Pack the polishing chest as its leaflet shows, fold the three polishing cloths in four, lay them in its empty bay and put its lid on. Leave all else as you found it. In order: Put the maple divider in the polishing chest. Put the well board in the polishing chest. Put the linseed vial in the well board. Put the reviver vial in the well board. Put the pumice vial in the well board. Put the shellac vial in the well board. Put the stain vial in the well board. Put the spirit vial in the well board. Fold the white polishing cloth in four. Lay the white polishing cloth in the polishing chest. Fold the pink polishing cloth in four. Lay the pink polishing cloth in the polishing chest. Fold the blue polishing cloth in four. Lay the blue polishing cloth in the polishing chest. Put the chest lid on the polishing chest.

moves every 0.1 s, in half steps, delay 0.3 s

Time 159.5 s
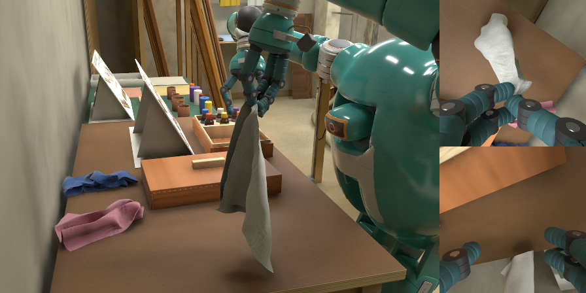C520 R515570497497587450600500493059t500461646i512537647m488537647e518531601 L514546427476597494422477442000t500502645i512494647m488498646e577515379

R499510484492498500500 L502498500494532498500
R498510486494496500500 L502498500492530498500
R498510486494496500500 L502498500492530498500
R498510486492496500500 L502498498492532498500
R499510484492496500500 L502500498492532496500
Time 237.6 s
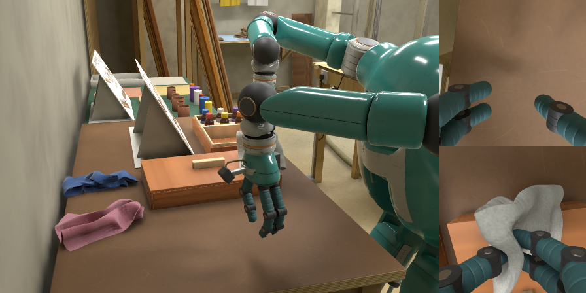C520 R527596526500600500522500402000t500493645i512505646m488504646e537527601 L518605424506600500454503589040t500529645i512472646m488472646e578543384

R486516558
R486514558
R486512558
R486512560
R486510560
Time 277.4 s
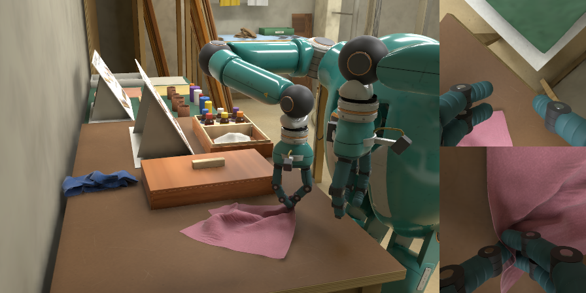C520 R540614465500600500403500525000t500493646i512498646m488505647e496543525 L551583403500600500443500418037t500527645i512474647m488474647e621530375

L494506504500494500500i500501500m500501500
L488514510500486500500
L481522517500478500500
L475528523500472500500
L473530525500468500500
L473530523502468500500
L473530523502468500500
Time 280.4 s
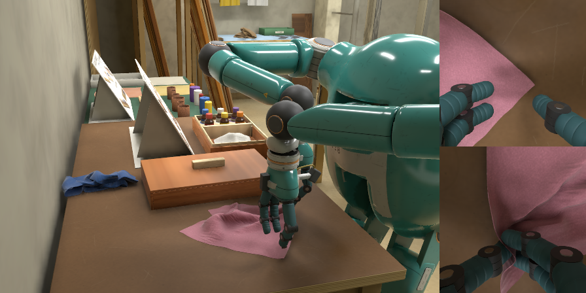C520 R540614465500600500403500526000t500493646i512498646m488505647e496543525 L528615430499600501531502405036t500527645i512474647m488474647e588548385

L500516504
hold
hold
hold
L500502500
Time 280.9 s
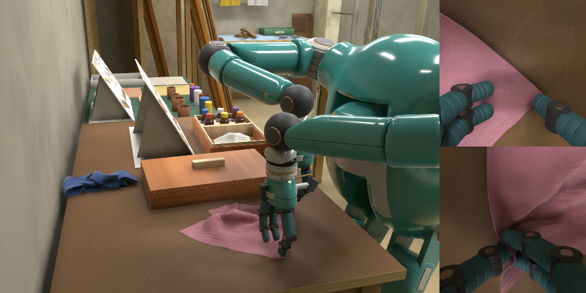C520 R540614465500600500403500525000t500493646i512498646m488505647e496543525 L528620431500600501531501405036t500527645i512474647m488474647e587550385

L500504500
L500506500
L500506500
L500506500
L500506500
L500506500
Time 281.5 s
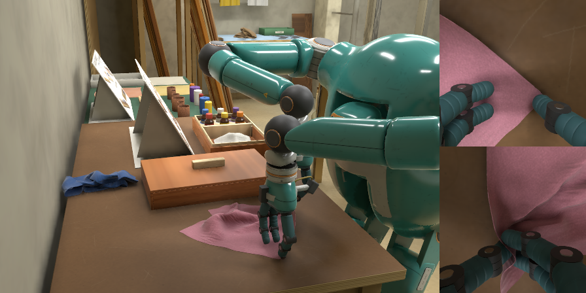C520 R540614465500600500403500525000t500493646i512498646m488505647e496543525 L528621431500600501531501405036t500527645i512474647m488474647e587551385

L500506500
Lt500499500
Li500499500
hold
Lm500499500
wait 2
Lt500496500i500504500m500504500
hold
Lt500496500m500504500
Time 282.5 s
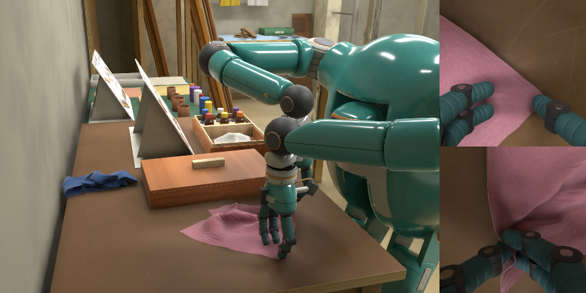C520 R540614465500600500403500525000t500493646i512498646m488505647e496543525 L528622431500600501531501405035t500526645i512475646m488475646e587551385

Lt500496500i500504500m500504500
Lt500496500i500504500m500504500
Lt500496500i500504500m500504500
Lt500495500i500504500m500504500
Li500504500m500504500
Lt500495500i500504500m500504500
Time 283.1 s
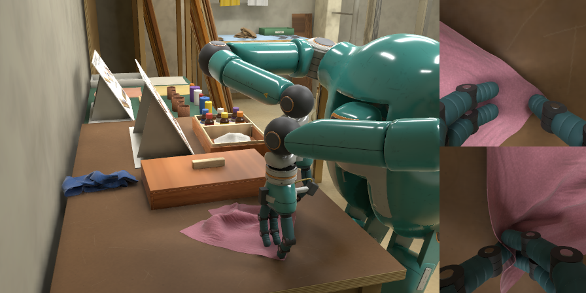C520 R540614465500600500403500525000t500493646i512498646m488505647e496543525 L528622431500600501531501405025t500523645i512480646m488480646e586551385

Lt500495500i500504500m500504500
Lt500495500i500504500m500504500
L500504500t500495500i500504500m500504500
Lt500495500i500505500m500504500
Lt500495500i500505500m500504500
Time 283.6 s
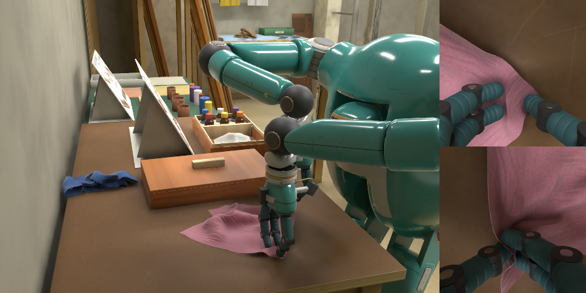C520 R540614465500600500403500526000t500493646i512498646m488505647e496543525 L528622431500600501531501405015t500518645i512484646m488486646e586551385

Lt500495500i500505500m500504500
Lt500495500i500505500m500505500
L500506498t500495500i500506500m500505500
Lt500495500i500501500m500505500
Lt500495500m500505500
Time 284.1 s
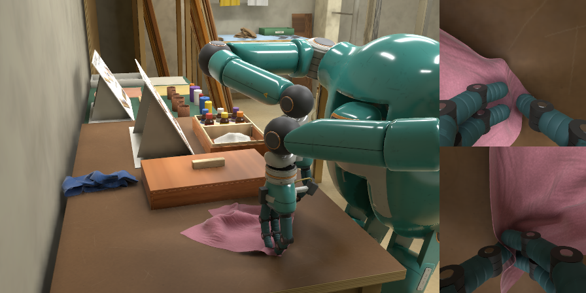C520 R540614465500600500403500526000t500493646i512498646m488505647e496543525 L528622432500600502531502405004t500511646i512488647m488491646e586551385

Lt500494500m500506500
Lt500495499i500502499m500502499
L502506498t500488494i500510496m500510495
Lt500479488i500518493m500518491
Lt500473482i500523489m500524487
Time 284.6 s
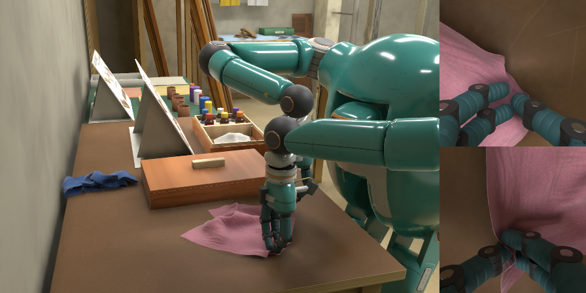C520 R540614465500600500403500526000t500493646i512498646m488505647e496543525 L528622432500600502531502405000t500507647i512489647m488494648e586551385

L500504498i500521490
Lt500474483m500523488
hold
L500506496
hold
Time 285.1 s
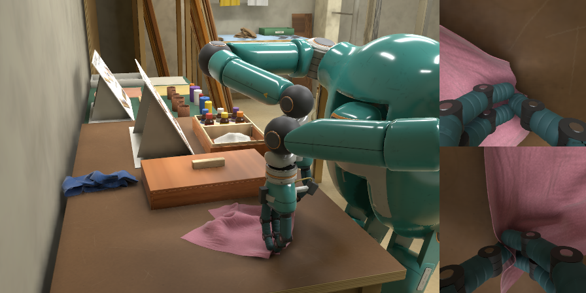C520 R540614465500600500403500526000t500493646i512498646m488505647e496543525 L528622432500600502531502405000t500505646i512494645m488495647e586551385

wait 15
L500498498500500500500
L502494496
L504488496
L504482498
L504478498
L504478498
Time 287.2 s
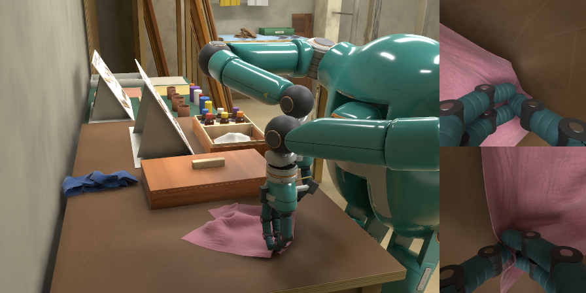C520 R540614465500600500403500526000t500493646i512498646m488505647e496543524 L528620432500600502531502405000t500504645i512496645m488496647e587551385

L504482500500498502500
L502488500i500515492
L500494500500500500500
hold
hold
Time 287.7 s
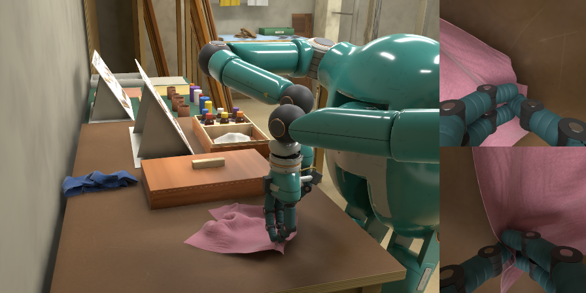C520 R540614465500600500403500526000t500493646i512498646m488505647e496543525 L529615431499600502532502405000t500504645i512497644m488496647e588548384

hold
R500490500 L500490500
R498478500500498502500 L502478500500500502500
R498464498500496504500 L502466498
R498456498500496504500 L502458498500498504500
R498452498500496504500 L502452500500498504500
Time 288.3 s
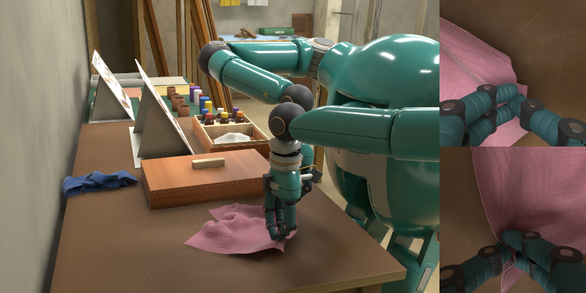C520 R539612465499600500403499525000t500493646i512498646m488505647e496542525 L529613432499600502532502405000t500504645i512497644m488496647e589547384

R496452498500496504500 L502452500500498504500
R498452496498496504500 L504454498500498504500
R498452496500496504500 L506454498
R500452496500494504500 L508454498500498502500
R502452496 L510454496500498504500
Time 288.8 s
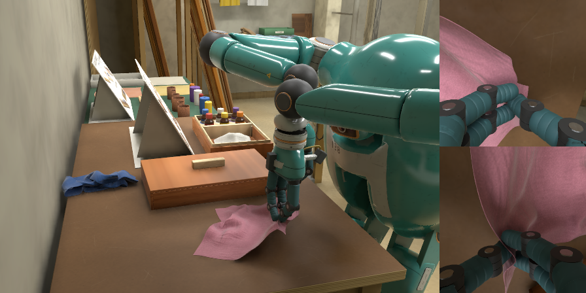C520 R539599464495600499402496521000t500493646i512498645m488505647e496534525 L530600431495600501533503406000t500504645i512497644m488496647e591540383

R504452496498496504500 L512456494500498504500
R506454494500494504500 L514458494500498504500
R510454492500494504500 L516458495500498504500
R512454492500494504500 L520458493502498504500
R514456492498494506500 L522458491
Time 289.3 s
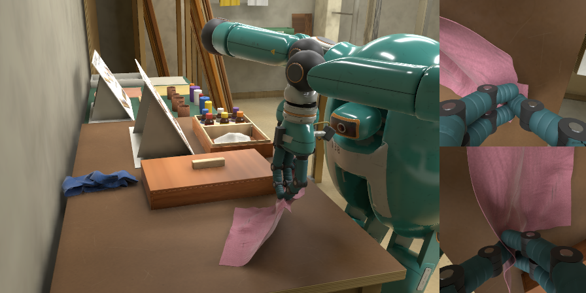C520 R539586463492600498402492517000t500493646i512498645m488505647e498526524 L533588430491600501535504406000t500504645i512497644m488496647e596534382

R516456493500496506500e516464491 L524460491500498504500
R516456491500496504500 L524462491500498504500
R516454491500494504500 L524460491500498504500
R516456491498494504500 L524460491500498504500
R518456493498494504500 L524460491500498504500e534472497
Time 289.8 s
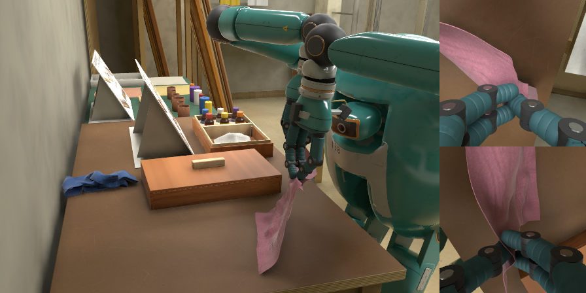C520 R543574461488599496401488512000t500493646i512498645m488505647e503517521 L539577428487599501536506407000t500504645i512497644m488496647e603529379

R518456491500494506500 L524462491500498502500e532476497
R516456491500496506500 L524462491500498502500
R512466492500496504500 L520470491500498502500
R508474496500496502500 L514478494500498502500
L506488498
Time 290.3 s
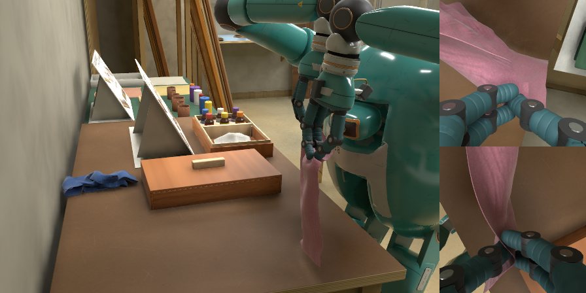C520 R547563459484599495402484507000t500493646i512498645m488505647e508510518 L545567425484599501538507408000t500504645i512497644m488496647e612523378

R502496500
hold
L500500500
L500500500500500502500
hold
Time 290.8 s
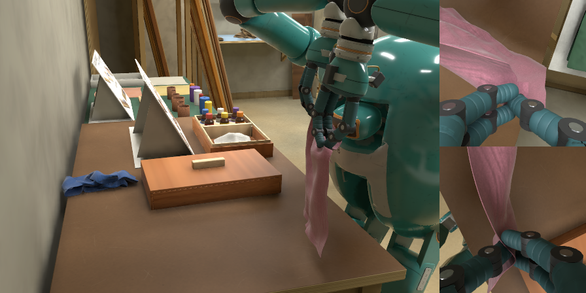C520 R549558458483598494402483505000t500493646i512498645m488505647e510508517 L547563424483599501539507408000t500504645i512497644m488496647e614522378

hold
hold
hold
hold
hold
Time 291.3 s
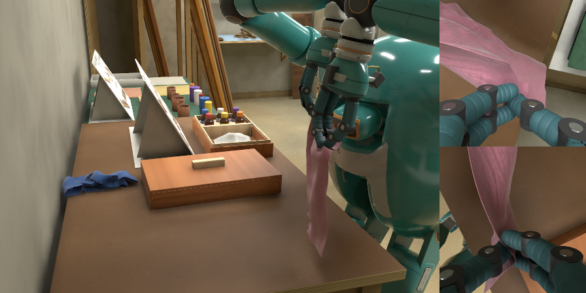C520 R549558458483598494402483505000t500493646i512498645m488505647e510508517 L547563424483598501539507408000t500504645i512497644m488496647e615522378

hold
hold
hold
hold
R494506500 L496506500
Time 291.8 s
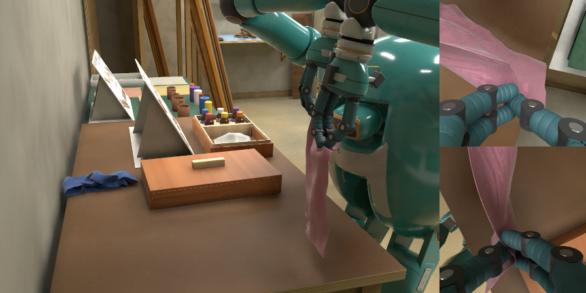C520 R549558458483598494402483505000t500493646i512498645m488505647e510508517 L547563424483598501539507408000t500504645i512497644m488496647e615522378

R488514500 L490514500500500498500
R482522499500500498500 L482522501
R478526501 L476526501500498498500
R474528501498500498500 L474528501500498498500
R474528501500500498500 L474528501500498498500
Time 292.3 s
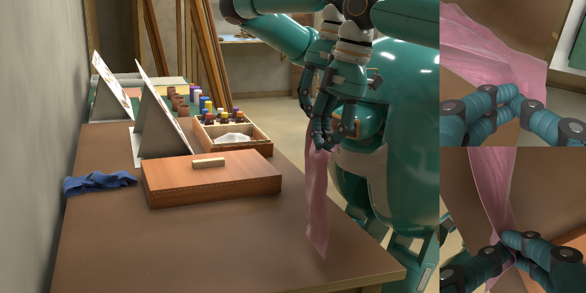C520 R547561458483598495402483505000t500493646i512498645m488505647e508510518 L545566424483599501539507408000t500504645i512497644m488496647e612523378

R474526503500500496500 L474526501500498498500
R472524501 L474524501500498498500
R470524501500500498500 L470524501500498498500
R470524503500500498500 L470524503500498498500
R470522503500500498500 L470522503500498498500
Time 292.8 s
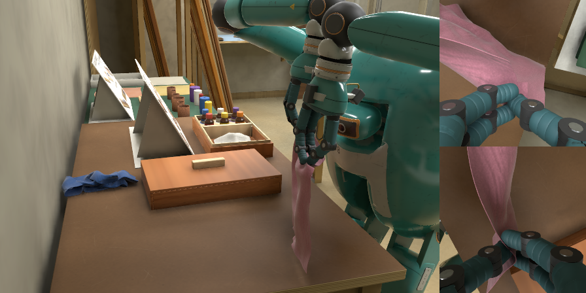C520 R540567458486599494401486505000t500493646i512498645m488505647e503516522 L539573425486599501541507409000t500504645i512497644m488496647e605527379

R470522503500500496500 L470522501498498498500
R470522501 L470524501498498498500
R470524501500500498500 L470524501500496498500
R472524501500500498500 L472522501500496498500
R472526503500500498500 L472524501500498498500
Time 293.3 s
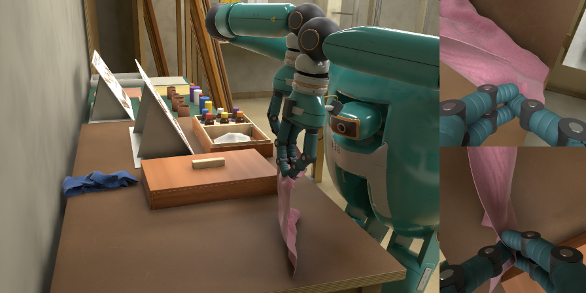C520 R531574459488599494401489505000t500493646i512498645m488505647e499521526 L530580425488599500543505410000t500504645i512497644m488496647e597530382

R472526503500500498500 L474526501500498498500
R474526501500500496500 L474526501500498498500
R474526501 L472526501500498498500
R472526501500498498500 L472526501500498498500
R474526501 L474528501500498498500
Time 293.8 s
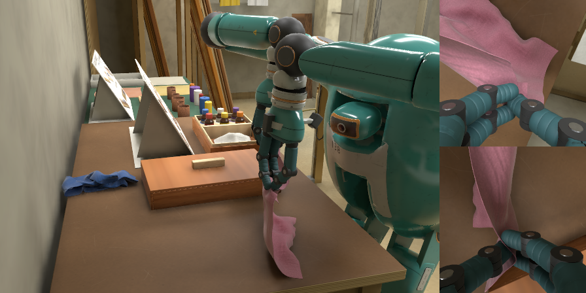C520 R524581459491599494401491506000t500493646i512498645m488505647e496526530 L522586426491600500545504411000t500504645i512497644m488496647e590534384

R474526503500500498500 L474526501500498498500
R474526503 L474526501
R472526501500500496500e494512514 L472526501498498498500
R472526501 L472524501
R472522503498500498500 L472520501500498498500
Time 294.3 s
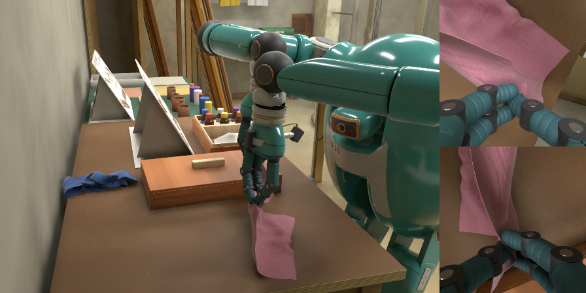C520 R517588459493600494400493505000t500493646i512498645m488505647e494532533 L516593426493600501547504412000t500504645i512497644m488496647e584538388

R470518503498500498500 L470518501500498498500
R466514503500500496500 L466514503500498496500
R464510503 L464510503500498496500
R464508503500500496500 L464508501500496498500
R464508501 L464506501498496498500
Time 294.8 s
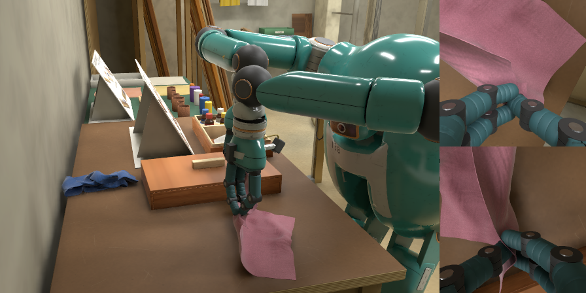C520 R508594460496600494400496505000t500493646i512498645m488505647e493535536 L507599427496600500549502413000t500504645i512497644m488496647e576541393

R464506501500500498500 L464506501498498498500
R470504503500500498500 L470504501500498498500
R478504503500500498500 L478504501500498498500
hold
R498500500 L498500500
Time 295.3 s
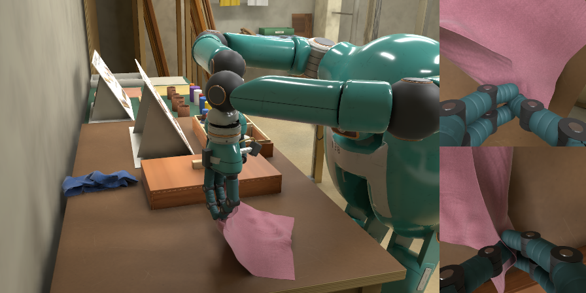C520 R500596460499600494400499505000t500493646i512498645m488505647e492537538 L498601427499600500551501414000t500504645i512497644m488496647e569543401

hold
hold
hold
hold
hold
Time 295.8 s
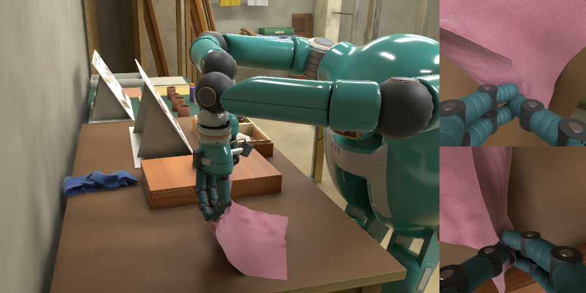C520 R498596460499600494400500505000t500493646i512498645m488505647e492538539 L496601427500600500551500414000t500504645i512497644m488496647e567543402

R508502498 L506502498
R516504497500502498500 L512502496
R524508493502504498500 L520504495500502500500
R530510493 L526506493
R534510491502504500500 L530508493500502498500
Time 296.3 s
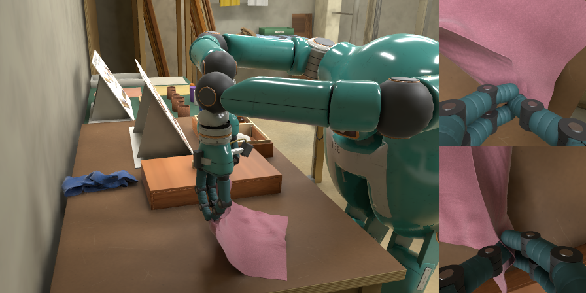C520 R499597460500600494400500506000t500493646i512498645m488505647e492538538 L498601427500600500551500414000t500504645i512497644m488496647e568543401

R534510491 L528508493500502498500
R532512493502504500500 L528510493500502500500
R532516493 L528512493500502500500
R530516493e504500486 L526512493
R530516493500502498500 L524514493
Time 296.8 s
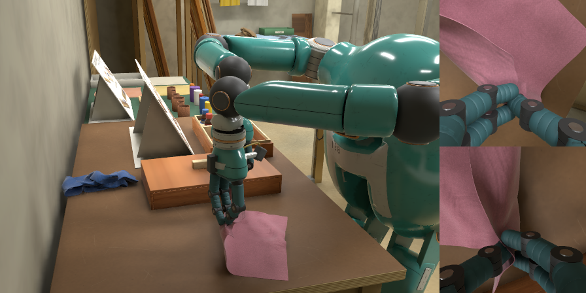C520 R507599458500600496400500509000t500493646i512498646m488505647e493539534 L504603425500600500550500413000t500504645i512497644m488496647e574543395

R530518493 L524516493
R530522495 L526518495
R528522495 L524518495
R526522493 L522520495
R526524493 L522522493
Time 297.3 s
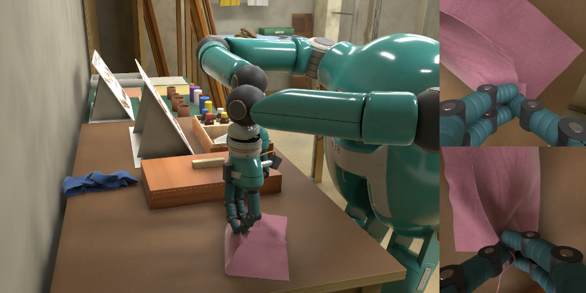C520 R516604457501600497401501511000t500493646i512498646m488505647e494541530 L511607423500600500549500413000t500504645i512497644m488496647e579545391

R526522493 L522520493
R522518495 L518516495e514498489
R516512499 L514512496
R508506500
hold
